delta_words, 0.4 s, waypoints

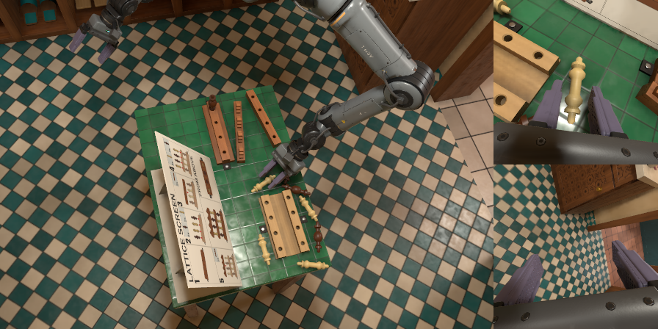R -410 1235 884, -60 64 -48, -66 -73 -15, 94. L 179 1332 505, -58 69 -43, -60 0 80, 37. Base. Camera 2156, 8 92 38, 100 -8 0

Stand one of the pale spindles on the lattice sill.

R right 0 L right 1 down 3 near 1 tipaway 0 B500500500
